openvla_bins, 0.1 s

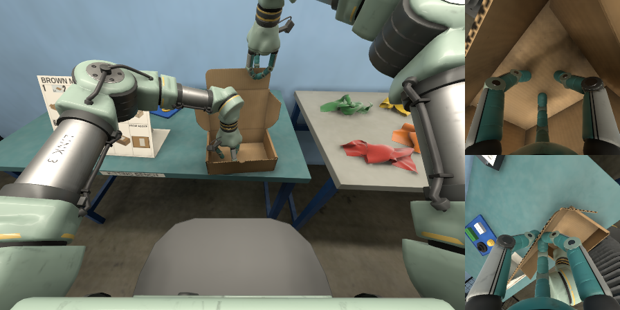R 82 -269 518, -2 41 91, 7 91 -40, 1, tips 0 -13 146, 5 4 146, -5 4 146. L -12 8 636, 0 68 73, -98 -14 13, 44, tips 0 30 147, 26 -15 147, -26 -15 146. Base. Head 0 47. Camera 491, 0 -68 -74

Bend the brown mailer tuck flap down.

128 130 127 132 127 129 54 128 128 128 128 128 128 128 128 128 128 128 128 128 128 128 94 128 129 128 128 128 128 128 128 128 128 128 128 128 128
